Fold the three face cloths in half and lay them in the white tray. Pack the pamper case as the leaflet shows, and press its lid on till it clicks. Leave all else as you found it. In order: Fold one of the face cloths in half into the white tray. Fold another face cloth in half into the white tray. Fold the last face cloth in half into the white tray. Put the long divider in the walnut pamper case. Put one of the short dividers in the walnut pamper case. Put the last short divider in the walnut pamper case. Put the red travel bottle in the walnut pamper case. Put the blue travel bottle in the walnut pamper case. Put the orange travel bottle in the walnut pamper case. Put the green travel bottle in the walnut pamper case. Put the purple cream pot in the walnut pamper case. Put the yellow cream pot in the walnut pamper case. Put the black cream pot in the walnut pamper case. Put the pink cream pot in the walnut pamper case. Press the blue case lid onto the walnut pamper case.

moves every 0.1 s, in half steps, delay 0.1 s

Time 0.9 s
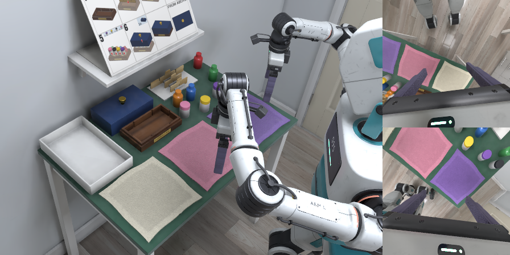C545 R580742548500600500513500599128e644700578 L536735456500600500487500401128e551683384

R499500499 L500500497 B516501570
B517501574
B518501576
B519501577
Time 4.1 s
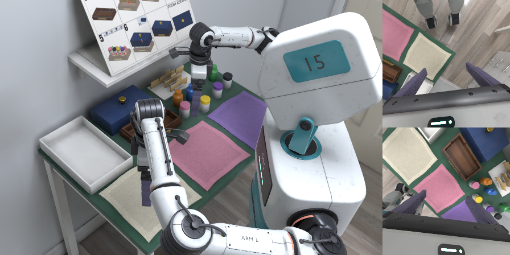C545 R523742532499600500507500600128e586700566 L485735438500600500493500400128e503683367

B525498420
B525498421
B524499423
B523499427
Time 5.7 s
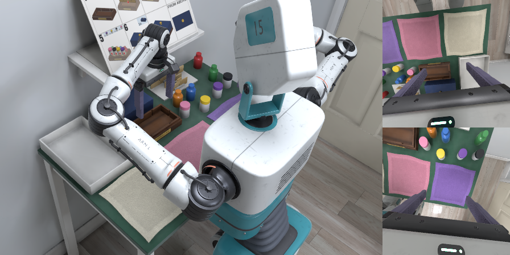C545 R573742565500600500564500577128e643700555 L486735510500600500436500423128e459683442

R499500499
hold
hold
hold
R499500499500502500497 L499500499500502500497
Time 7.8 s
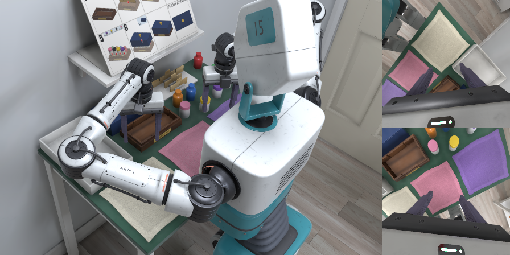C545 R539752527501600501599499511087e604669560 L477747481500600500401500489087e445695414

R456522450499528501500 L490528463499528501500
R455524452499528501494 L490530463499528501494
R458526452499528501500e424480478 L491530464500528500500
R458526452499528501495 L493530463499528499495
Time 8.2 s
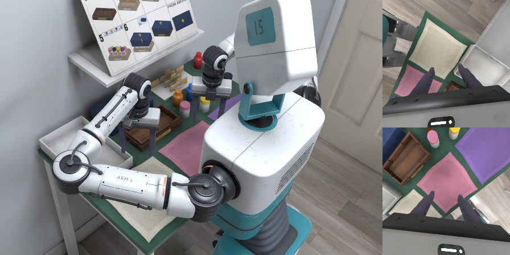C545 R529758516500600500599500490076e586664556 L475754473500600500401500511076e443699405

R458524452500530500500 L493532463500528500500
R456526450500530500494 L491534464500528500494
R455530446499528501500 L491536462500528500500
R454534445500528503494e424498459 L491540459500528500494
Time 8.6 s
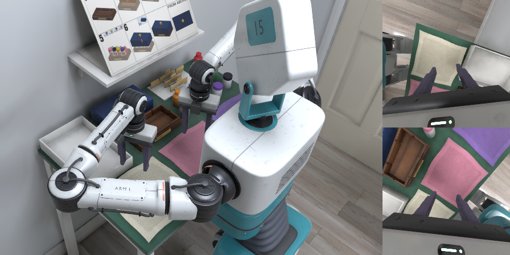C545 R519764505501600500595499467065e569662550 L473762464500600500405500532065e443703396

R451542439500528503500e417502449 L493548454500528500500
R450548435499528501494e416512445 L494554453500528500494
R451552436499528501500 L494558456500528500500
R455554443499528501494 L496560460500528500494
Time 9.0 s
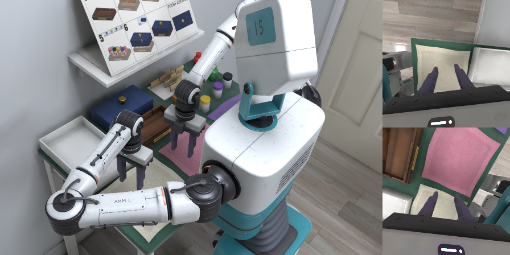C545 R509774491501600500585500448053e550665537 L471773454500600501415500552053e445709384

R466554455500528500500 L497560467500530500500
R477552467501528501500 L497556476500528500500
R486548483500520503500 L498552489499518501500
R495546494499508501500 L500548497500508500500
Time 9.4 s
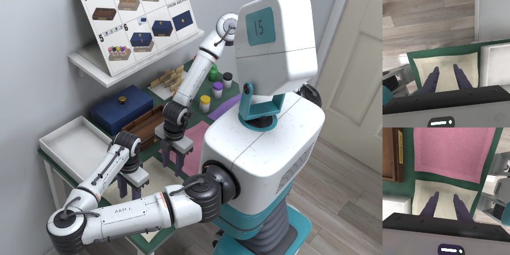C545 R503786483500600500574500432047e539671529 L471786449500600500426500568047e446714378

R500542500499502501500 L500540500500504500500
R500534500 L499534499
R500526500 L500526500
R500518500 L501518501
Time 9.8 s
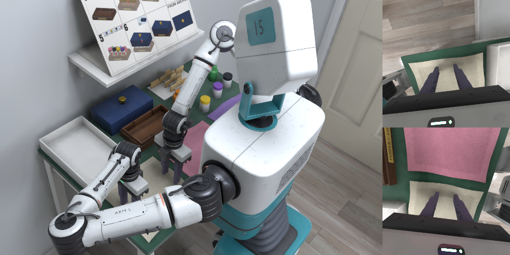C545 R503794483500600500573500432047e536675527 L471794449500600500428500569047e447717378

R501508501
L500502500
hold
hold
R500506500 L500504500
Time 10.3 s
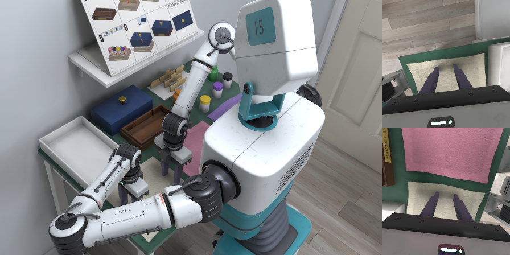C545 R503795483500600500573500432047e536676527 L471795449500600500428500569047e447718378

R500510500 L500510500
R500510500 L500510500
R500506500 L500506500
R500504500500500500497 L500504500500500500497
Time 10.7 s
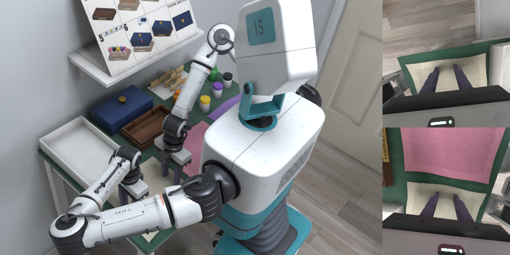C545 R503797483500600500573500432047e535677527 L471797449500600500428500569047e447718379

L500504500500500500508
hold
L500502500
hold
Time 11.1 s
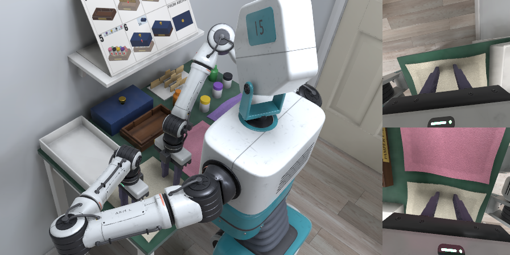C545 R503797483500600500573500432045e535677527 L471797449500600500428500569045e447718379

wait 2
R500502500500500500492 L500502500500500500490
L500502500500500500490
L500502500500500500490
hold
L500502500499500499503
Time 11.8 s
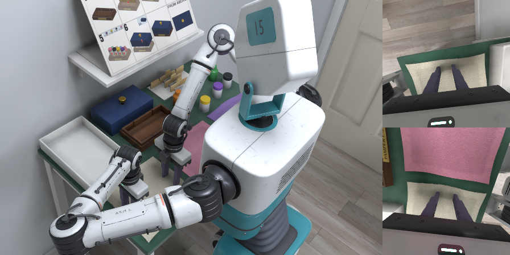C545 R503797483500600500573500432037e535677527 L471797449499600500428500569036e447718379

hold
R500502500500500500493 L500502500500500500495
hold
hold
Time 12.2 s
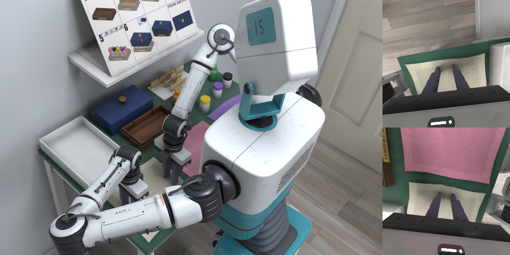C545 R503797483499600500573500431031e535677527 L471797449500600500428500569038e447718379

hold
R501502499500500500492 L500502500500500500490
L500502500500500500490
L500502500500500500503
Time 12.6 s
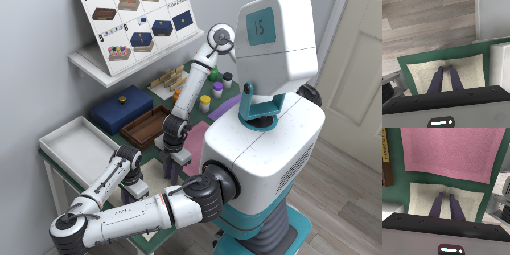C545 R503797483499600500573501431023e535677527 L471797449500600500428500569022e447718379

hold
R500502500500500497493 L500502500500500500495
hold
R501502499500500500500
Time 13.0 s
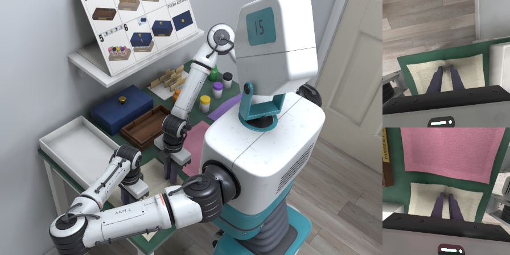C545 R503797483500600500573500431016e535677527 L471797449500600500428500569024e447718379

hold
hold
hold
R500502500499500499493 L500502500500500500491
L500502500500500500491
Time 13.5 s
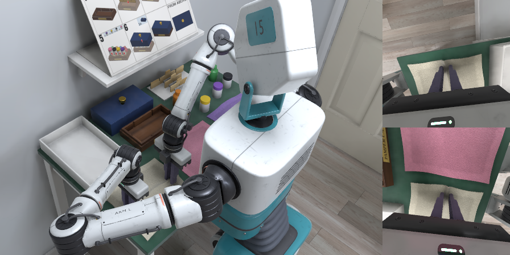C545 R503797483500600500573500431016e535677527 L471797449500600500428500569008e447718379

R501502499500500500500 L500502500500500500504
hold
hold
hold
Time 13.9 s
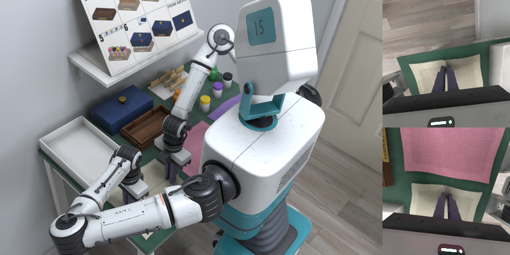C545 R503797483500600500573500431009e535677527 L471797449499600500428500569011e447718379

R500502500500500500495 L500502500499500499495
L500502500499500499495
L500502500500500500495
hold
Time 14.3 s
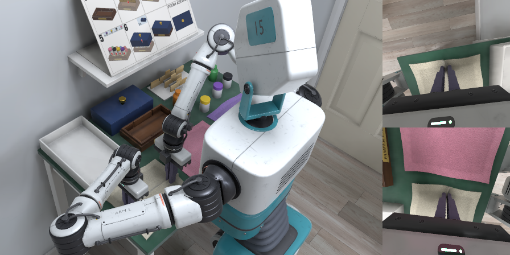C545 R503797483500600500573500431005e535677527 L471797449500600499428500569011e447718379

hold
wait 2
L500502500501500499490
hold
hold
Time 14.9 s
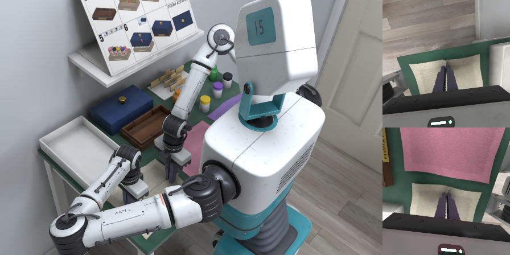C545 R503797483500600500573500431005e535677527 L471797449500600500428500569005e447718378

hold
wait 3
Re501510510
Re505534531
Re508554547
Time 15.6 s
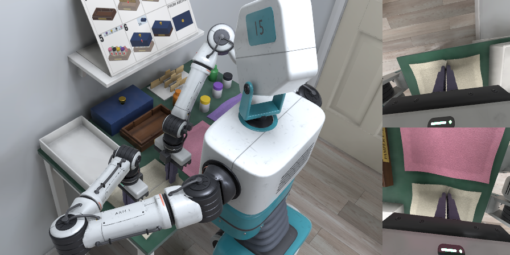C545 R503797483500600500573500431005e535680530 L471797449500600501428500569004e447718378

Re512564551
Re514568547
R501504501e514570539
Re514572533 Le498494504
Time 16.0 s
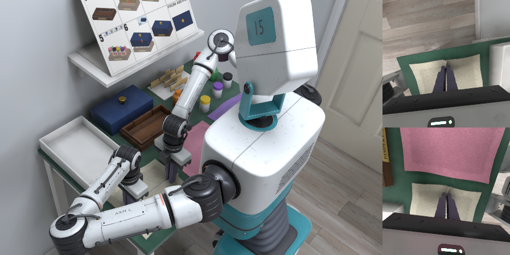C545 R503797483500600500573500431005e538694540 L471797449500600500428500569004e447718378

Re516578526
R501498501e514564517 L501498499
R501488501e510528510 L501488499e500496500
R501474501 L500474500
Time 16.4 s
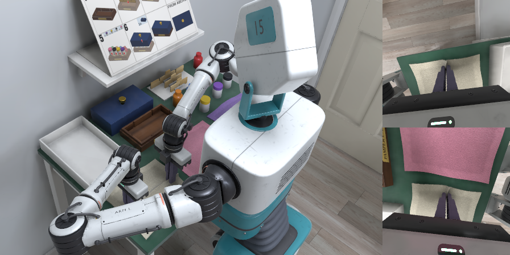C545 R503796483500600500573500431005e541706544 L471796449500600500428500569004e447717378

R500458500 L500458500
R500450500 L500448500
R500448500 L500446500
R500446500 L500446500
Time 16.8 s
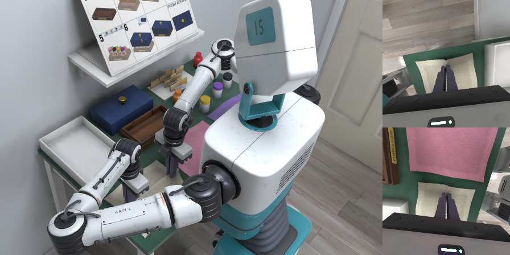C545 R503787483499600500573501431005e542700545 L471787449500600501428500569004e446713378

R499442499 L500444500
R499438499500502497500 L499440501497502500500
R497434500500504497500 L494434503497504500500
R496430498500506500500 L490430504500506500500
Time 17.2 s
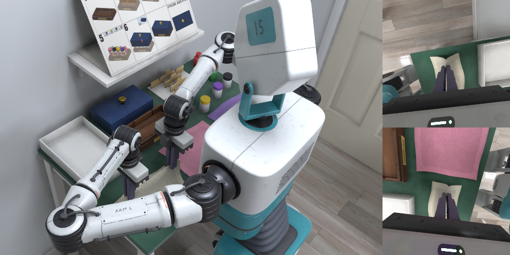C545 R503773483500600500572500430005e543693545 L471773449500600500428500570004e446708379

R494432500500506500500 L489432505500506500500
R494440500500508500500 L486440508500508500500
R492456500499512501500 L480456511500512500500e500474511
R487470498500516503500 L477470513500516503500e497484508
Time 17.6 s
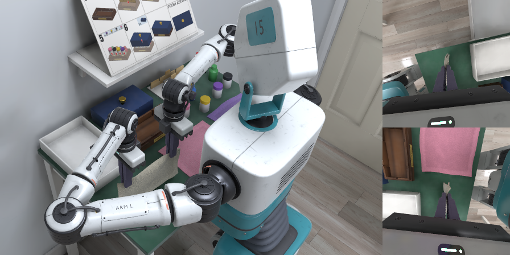C545 R502760483500600500569500427005e544688545 L468760451500600500432500573004e446704380

R483478497500522506500 L468478519500522503500e497492514
R477482496500526508500 L458484526501526501500
R475486496500528508500 L452486531503526503500
R469488496500528508500 L446486536501528504500
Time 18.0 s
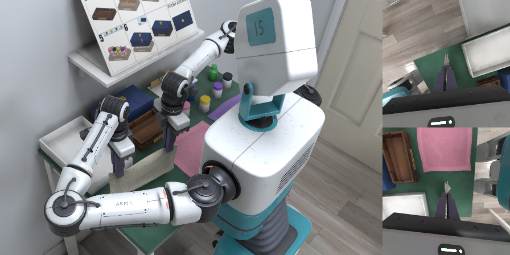C545 R497754482495600500554502416005e544684543 L460754456499600501446499584004e445701384

R468490495498526507500 L442490538501528504500
R466492496497526508500 L441492542503526503500
R465492497498528510500 L442494543503526503500
R465494497500526508500 L446494542501528504500
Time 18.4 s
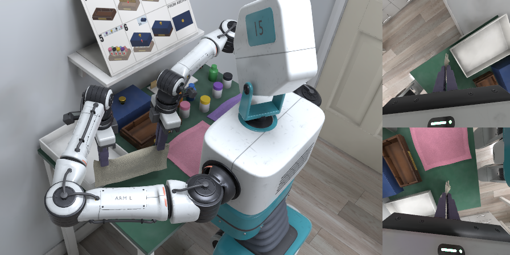C545 R490752481489599500535504406005e542682541 L447752464498600502464498593004e444701391

R463496496498526510500 L452496539503528506500e498494530
R465498495495526510500 L456498538504528507500e499490525
R466500496495526510500 L456500538504526510500
R463500496495526510500 L458500537503526509500
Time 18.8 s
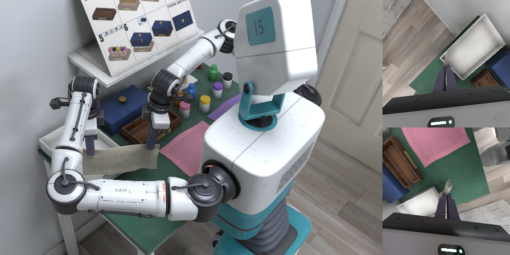C545 R482751480483598501516504401005e540682538 L436752473495600504484495599004e443700398

R461500496494526511500 L461500537503526509500
R462500495493524512500 L463500537504526510500
R462500495494524511500e493494490 L463500537504526510500
R459500494494524511500 L462500536504526510500
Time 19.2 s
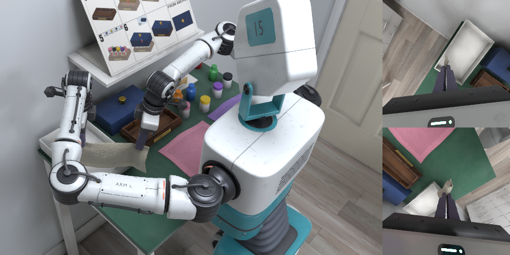C545 R474751479475597500496499400005e539682536 L428751481489599507505493600004e443700404

R458500496494526511500 L462502536504526510500
R458502496494526511500 L463502537503526509500
R456500497493524512500 L463500537503526509500
R455498499493524512500 L463498537504526510500
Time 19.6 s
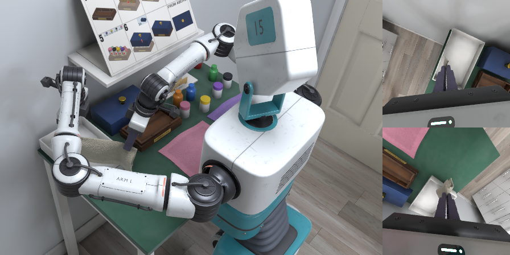C545 R465752478468595501479495402005e537682533 L421752488486598511522492597004e444700408

R453498500494524511500 L463498537504526510500
R452500498494524511500 L462500538504526510500
R448500500493524512500 L462500538504526513500
R446500501490524512500 L463500540502526514500
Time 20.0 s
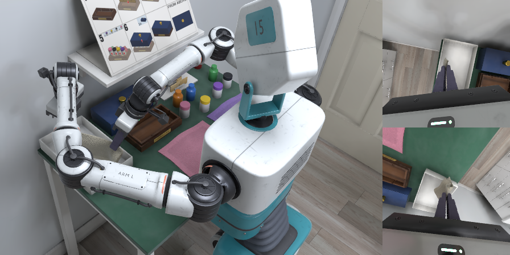C545 R453751478460591503460486409005e533684528 L411752498482597517544492590004e445700416

R445500502490524512500 L463500540501524516500
R443500504491524511500 L463500540501524513500
R446500504491522511500 L466500537501522513500
R453500503493518510500 L472498532502520511500
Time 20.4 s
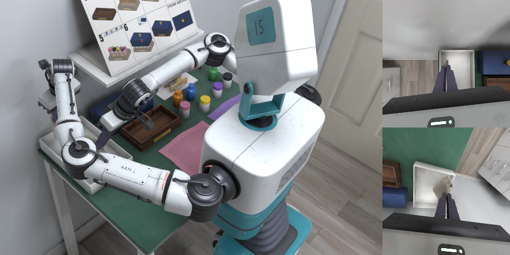C545 R441751479453588505446476419005e530687523 L403752506476595521560497580004e447700424

R465500503494512508500 L479498525503516509500
R476500503497508506500 L487500515500510506500
R489500500 L494500508
hold
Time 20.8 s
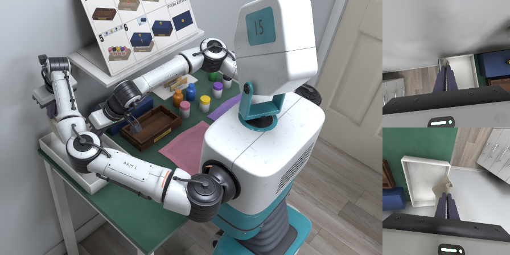C545 R434752480449586506441470425005e528688520 L400752511473593524568500574004e448700427

hold
hold
hold
hold
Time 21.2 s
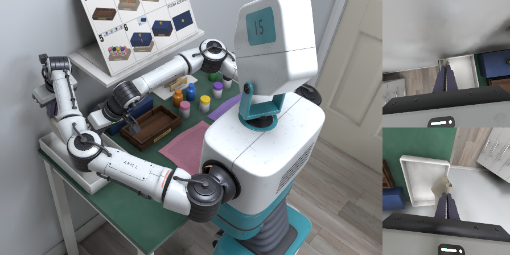C545 R434752480449586506441470425005e528688521 L399751511473593524568500574004e448700427

hold
hold
hold
hold
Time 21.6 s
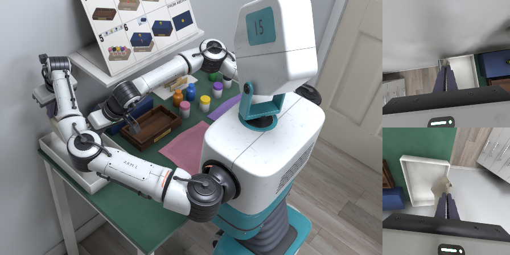C545 R434752479449586506441470425005e528688521 L399751511473593524567500574004e448700427

hold
hold
R497508497 L496510496
R493518493 L493520493
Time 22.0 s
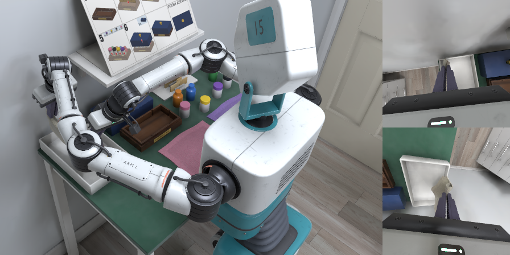C545 R433752479449586506441470425005e528689520 L399752511473593524567500574004e448701427

R492528488 L492530491e495508491
R492534488501502499500 L492534491
R493536493 L493536496
R496538496 L494540497
